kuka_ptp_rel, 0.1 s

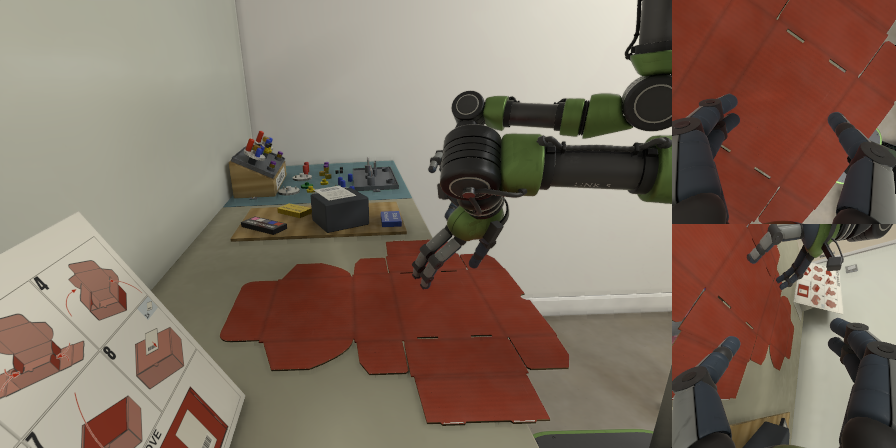R joints 29 -13 106 32 -96 -81, 430 -195 143, 49 81 -32, 27 21 94, 100, tips 0 -59 146, 12 58 147, -12 58 147. L joints -15 3 89 43 -103 41, 461 4 67, 24 -34 -91, -87 -50 -4, 100, tips 0 59 146, 12 -58 147, -12 -58 147. Torso joints 752. Base. Camera 622 648 399, 4 -93 -35, -100 -2 -6

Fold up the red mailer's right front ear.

R: PTP_REL {A1 1.04, A2 0.30, A3 -0.47, A4 -0.30, A5 -1.38, A6 -4.76}
R: GRIP(100.2)
L: GRIP(100.3)
